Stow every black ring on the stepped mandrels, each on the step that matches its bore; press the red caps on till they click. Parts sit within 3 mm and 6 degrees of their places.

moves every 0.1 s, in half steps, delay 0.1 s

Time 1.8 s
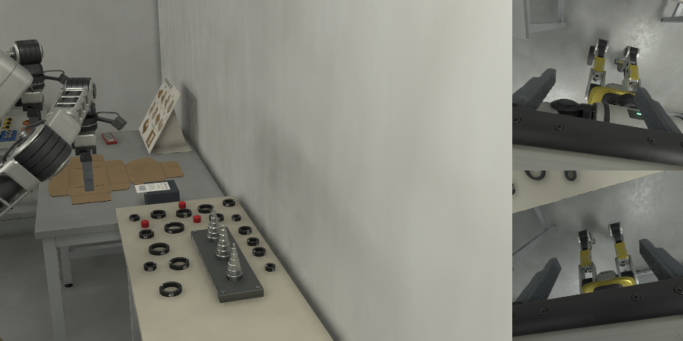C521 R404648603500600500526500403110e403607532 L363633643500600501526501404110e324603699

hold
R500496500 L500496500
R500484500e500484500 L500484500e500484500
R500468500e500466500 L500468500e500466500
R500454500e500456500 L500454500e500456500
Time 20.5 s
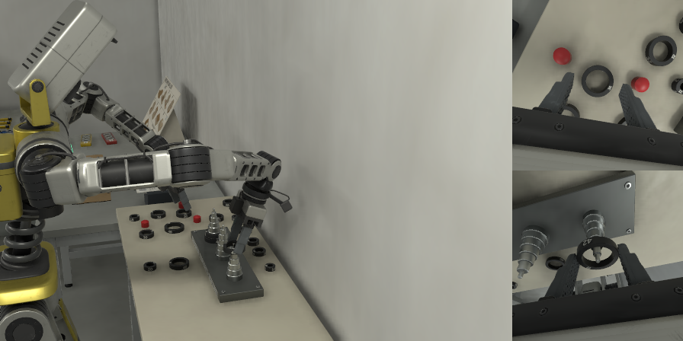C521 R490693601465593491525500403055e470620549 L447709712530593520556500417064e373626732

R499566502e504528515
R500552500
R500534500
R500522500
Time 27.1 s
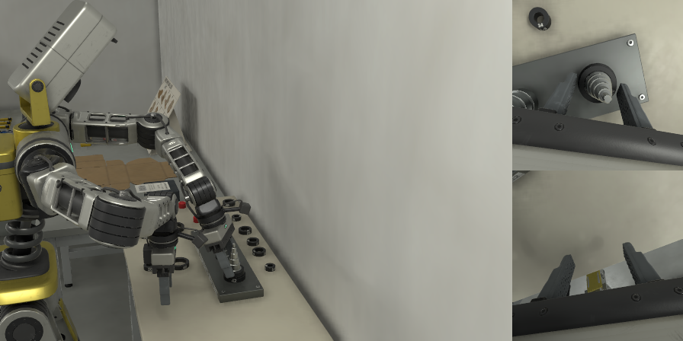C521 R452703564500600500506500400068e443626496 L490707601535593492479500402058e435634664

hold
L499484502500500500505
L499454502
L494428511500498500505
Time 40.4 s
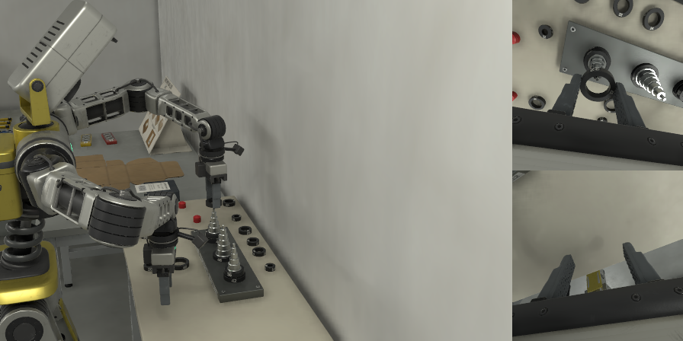C521 R452703564500600500506500400068e443626496 L475685656500600500536500407044e420618702

L499538502
L500558500
L501564498
L500554500
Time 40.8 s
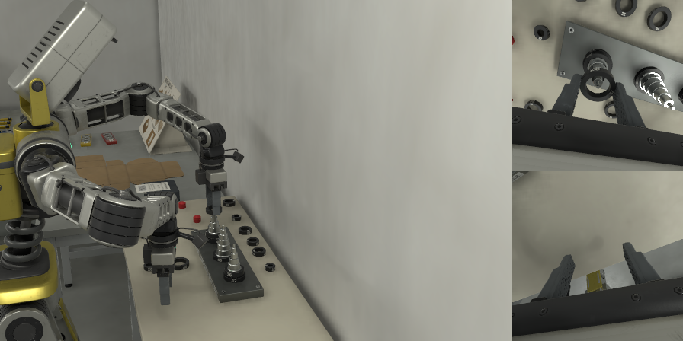C521 R452703564500600500506500400068e443626496 L475692656500600500536500407044e421622702

L500536500
L500522500
L498518499
L500518500
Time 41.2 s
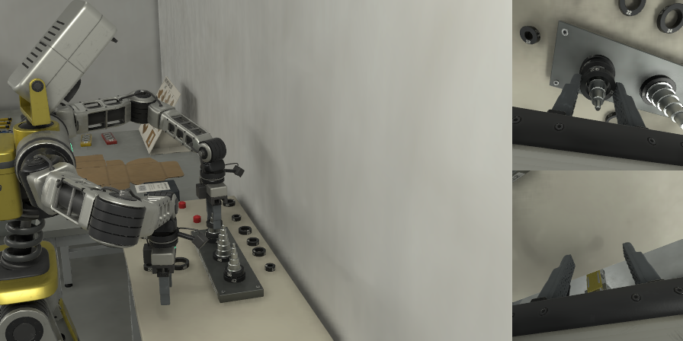C521 R452703564500600500506500400068e443626496 L475701656500600500536500407044e422627701

L500518500
L500512500
hold
hold
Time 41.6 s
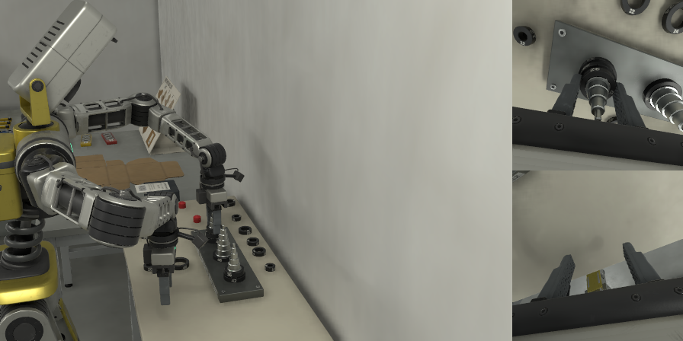C521 R452703564500600500506500400068e443626496 L475705656500600500536500407044e422628701

R501496523500498500500 L500502500500500500510
R500494550500496500500
R501500576500490500500
R500508590500486500500
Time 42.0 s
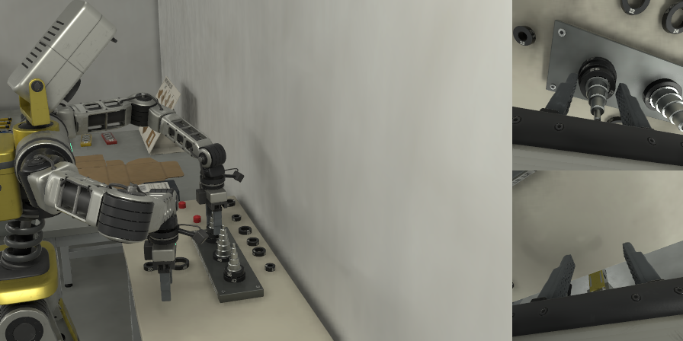C521 R453702569500600500508500400068e449625501 L475705656500600500536500407054e422629701

R500514597500482500500e575496608
R500516597500482500500e563496606 L500494500
R500518597502480501500 L500468500
R501518596503480500500 L498438503500500500504
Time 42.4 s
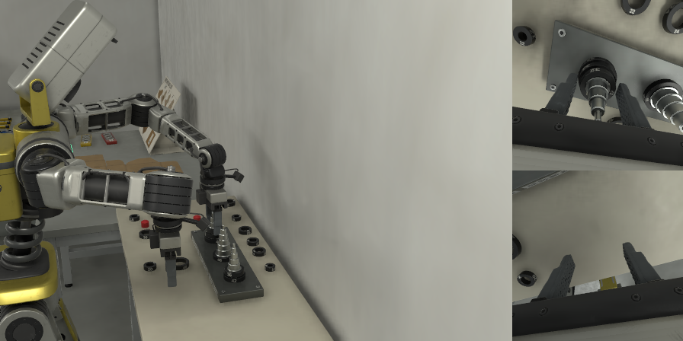C521 R452705589500600499520499402068e464624523 L475705656500600500536500407054e422628701

R501518596501480498500 L486422515
R502514598501480498500 L474422528500498500500
R500512597500482500500 L457442551500496500500e454462548
R500512590502484501500 L443466567499494502500e438470561
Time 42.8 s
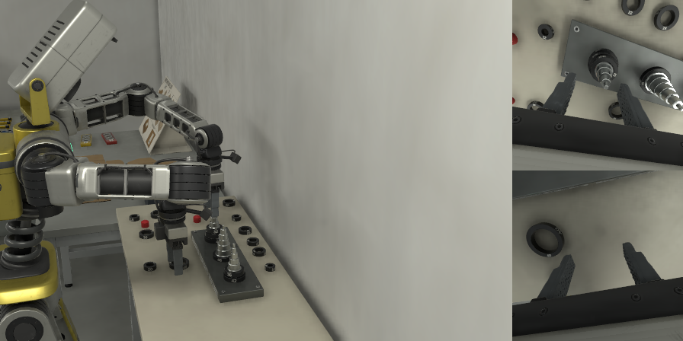C521 R452709610500600499534499406068e470627546 L472690659501600500536500407058e418621706

R501508573502488501500 L436490577499494502500e430490565
R501504556501492498500 L432508579500494500503
R500500530501496498500 L432522579502492501500
L433532577500492503500
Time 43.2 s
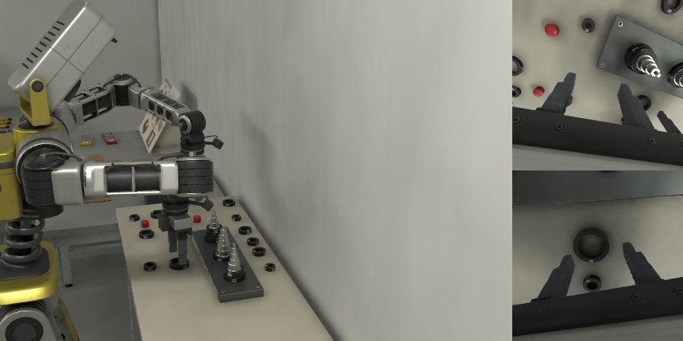C521 R452710626500600500543500410068e470630561 L458686674501600500540499408061e403618719

L434538576500494503500
L437542575500494500500
L437546575500492500500
L438548574500494500500
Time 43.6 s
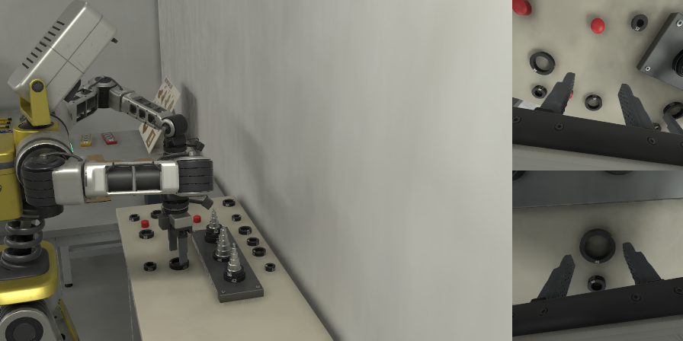C521 R452710627500600500543500410068e470630562 L444694691500600500545500411061e385622729

L440552570502494501500e428518516
L445552564
L455548551500496500500
L468540536
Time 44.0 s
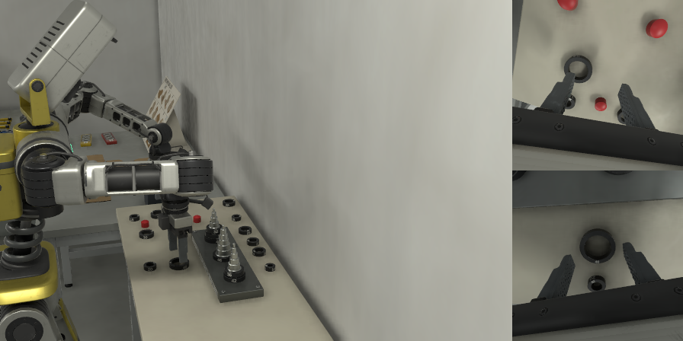C521 R452710627500600500543500410068e470630562 L430706707500600500549500413061e365628733

L484522518
L496506505
hold
hold
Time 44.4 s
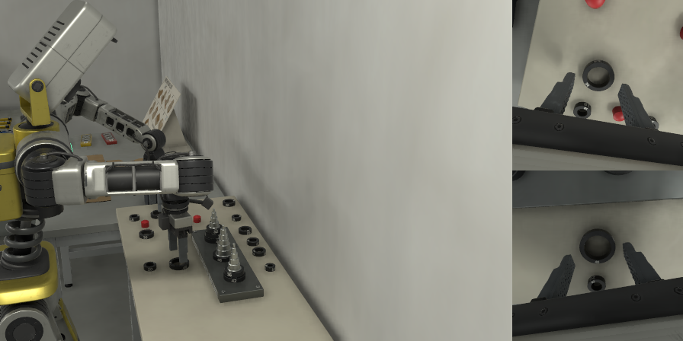C521 R452710627500600500543500410068e470630562 L427710710500600500549500413061e363629733

R500524500
R502542501
R501538498
R501518498500500500475
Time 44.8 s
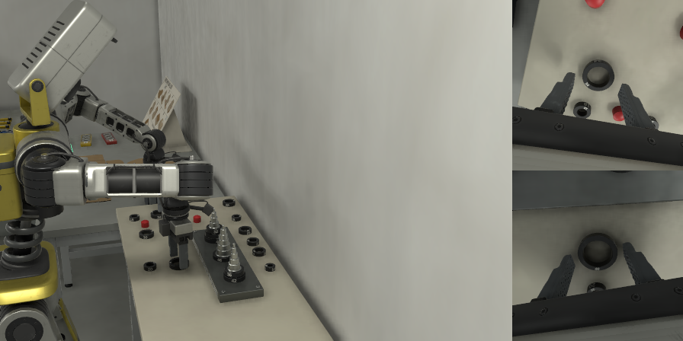C521 R452716627500600500543500410068e470633563 L427710710500600500549500413061e363629733

R500508500 L500500500
hold
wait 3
R500498500
R503470500e501476498
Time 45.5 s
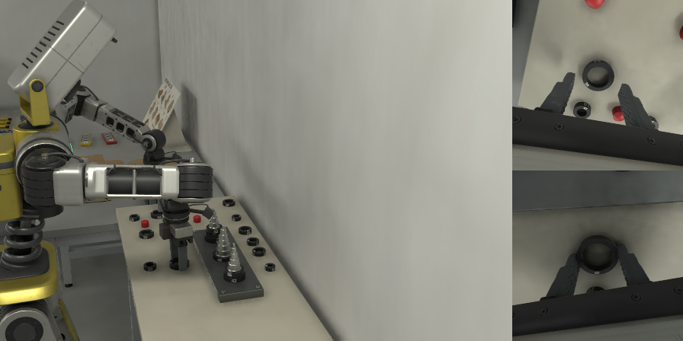C521 R452717627500600500543500410053e470634563 L427710710500600500549500413061e363629733

R509436502500498500500
R523410502
R539404501500496500500
R559408501500496500500
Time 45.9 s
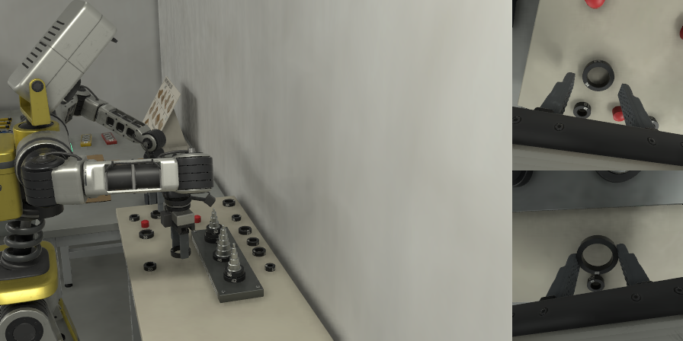C521 R455706627500600500544500410053e470627561 L427710710500600500549500413061e363629733

R573420502500496500500
R586434502500496500500
R590450502500496500500
R578474503500496500500
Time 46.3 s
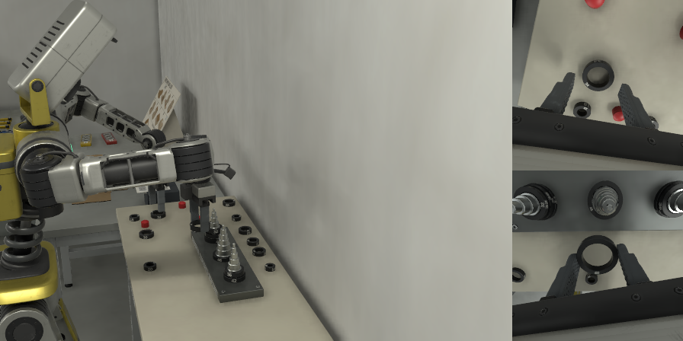C521 R470688628500600500547500412053e470619557 L427710710500600500549500413061e363629733

R556496502
R529504501
R510502500
hold
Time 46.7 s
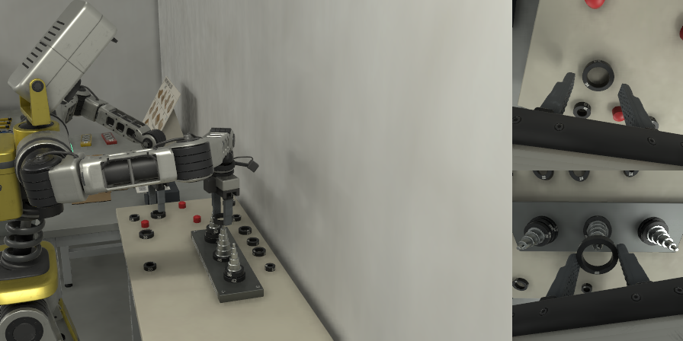C521 R482685629500600500549500413053e470620558 L427710710500600500549500413061e363629733

hold
R500522500
R500548500
R500572500
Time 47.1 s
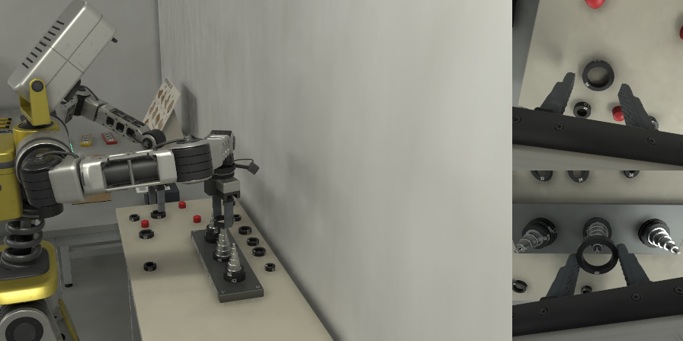C521 R482688628500600500548500413053e470620558 L427710710500600500549500413061e363629733

R500580500e502532511
R500564500e501528508
R499540502e500518507
R500524500e501514506
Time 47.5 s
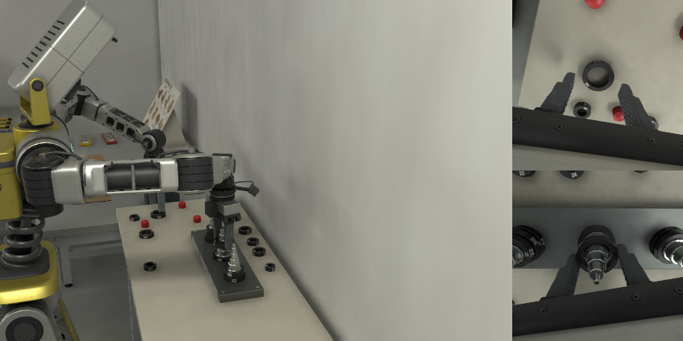C521 R482703629500600500548500413053e470627560 L427710710500600500549500413061e363629733

R500518500
R500516500
R500518500
R500512500
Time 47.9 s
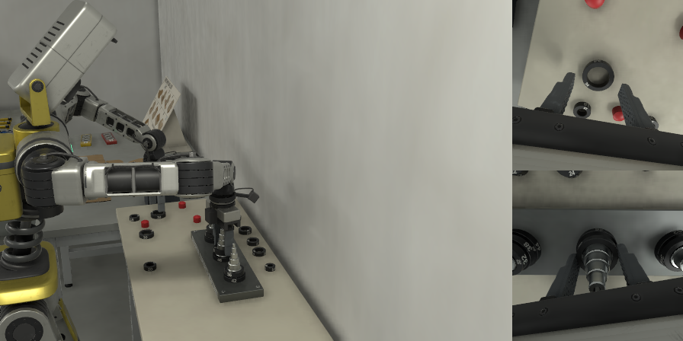C521 R482707629500600500548500412053e470630561 L427710710500600500549500413061e363629733

hold
hold
R498502499500500500511 L500522500
L501542498
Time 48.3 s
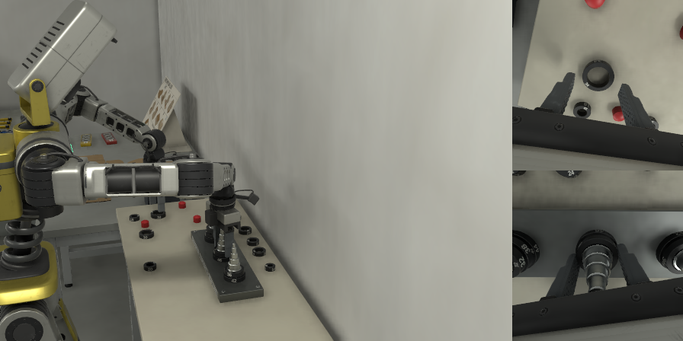C521 R482708629500600500548500413054e470631561 L427711710500600500549500413061e363629733

R500500500 L501536498
L502518501500500500475
L500508500
R500494500
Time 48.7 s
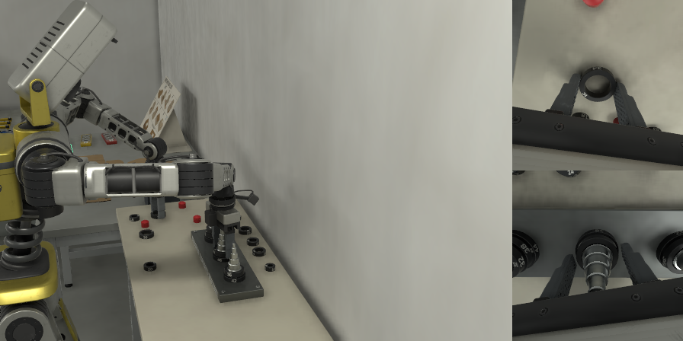C521 R482708628500600500548500412064e470631561 L427717710500600500549500413047e366631733

R500470500
R497440500500498500500
R479422505500490500500
R455424507500482500497 L501500498
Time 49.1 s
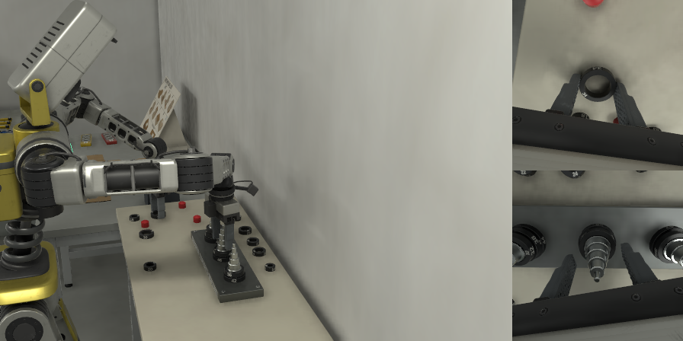C521 R481699628500600500550500413064e470627560 L427717710500600500549500413047e366631733

R427442511499476502500 L504476491
R407462511499472502500 L513450480
R396482513500466500500e496478519 L528434459500502500500e527476497
R393494513500464500496 L543434435500504500500e556472492
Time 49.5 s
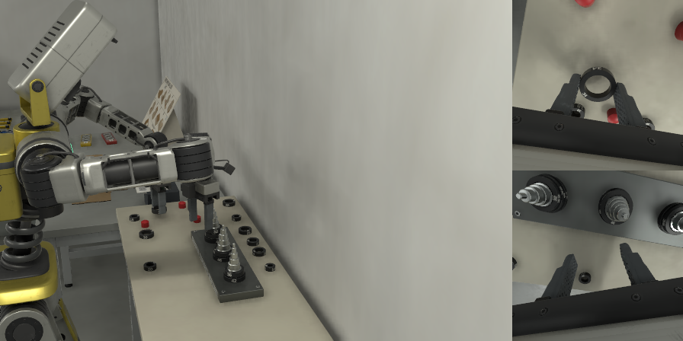C521 R465688630500600500565500424061e470620559 L429710707500600500549500413047e366630733

R392504515499464502500 L551442421500506500500e572474486
R392510515499464502500 L555452416500506500500e584474478
R393514513500466500500 L556458414500506500500e590480470
R393514513500466500500 L557460413500506500500e590480462
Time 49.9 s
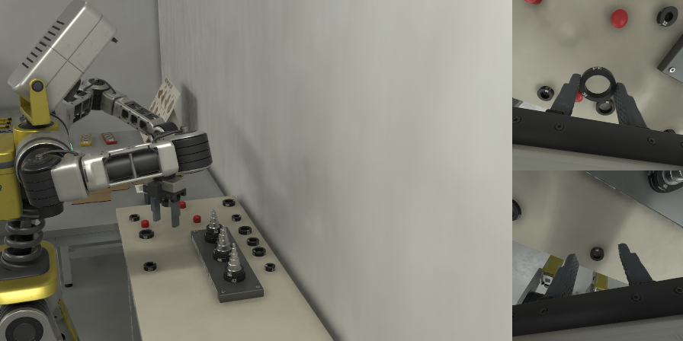C521 R442690633500600500583500444057e469618567 L440698691500600500546500411047e381624730

R395512514500468500500 L558464411500508500500
R398512514500472503500 L560466412498508499500
R414508511500480503500 L560470410498508499500
R437504508500488500500 L560472410500508500500
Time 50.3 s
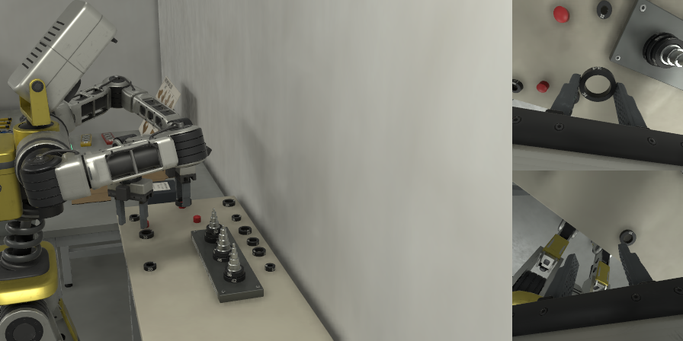C521 R419692636500600500593500464057e465619580 L453691672500600500541500409047e400620721

R468502503500494500500 L560474410500508500500
L560474410498506499500e569486424
L561478408498506499500
R500500500 L561482408501506498500
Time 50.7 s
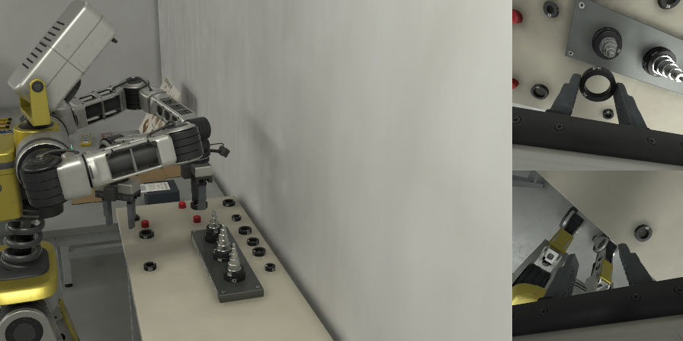C521 R413693636500600500595500468057e462620586 L466685652500600500536500407047e416617707

L561488408500506500500
L558494411498506499500
L547506430
L533514452500504497500
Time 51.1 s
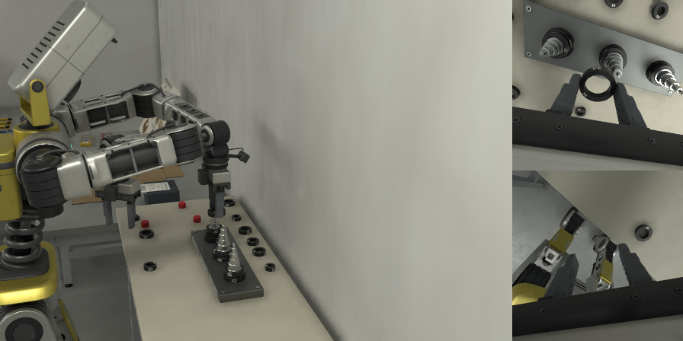C521 R413692636500600500595500468057e462620586 L479683633499600500532500405047e429618687

L518512476
hold
hold
hold
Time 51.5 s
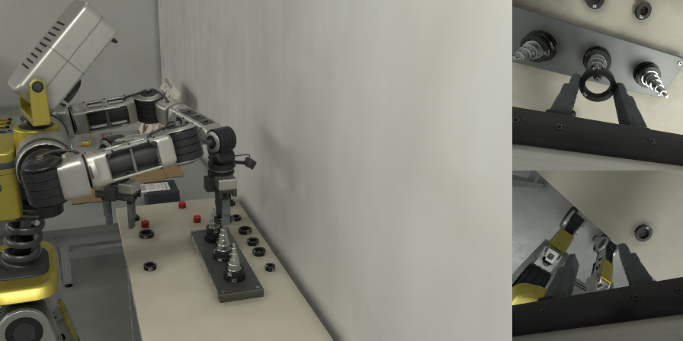C521 R413693636500600500595500468057e462620586 L482685628500600500531500405047e431621679

hold
L500518500
L500536500
L500556500
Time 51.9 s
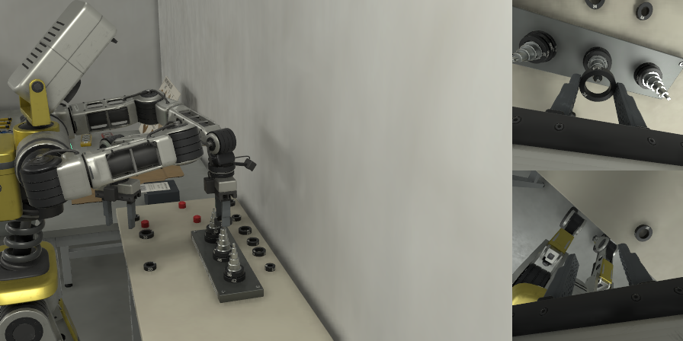C521 R413693636500600500595500468057e462620586 L482689628500600500531500405047e432623679

L502562501
L500552500
L500536500
L500524500
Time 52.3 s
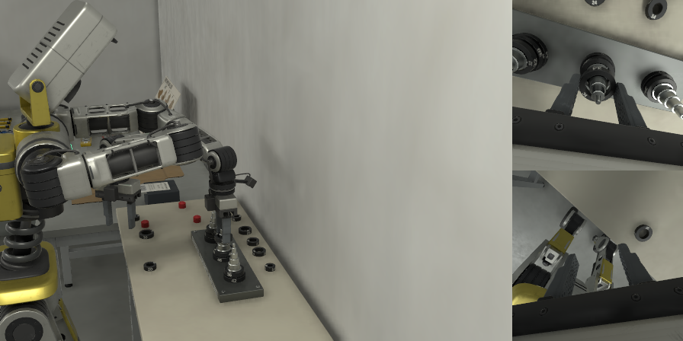C521 R413693636500600500595500468057e462620586 L482699629500600500531500405047e432628679

L498518499
L500516500
L500518500
L500512500
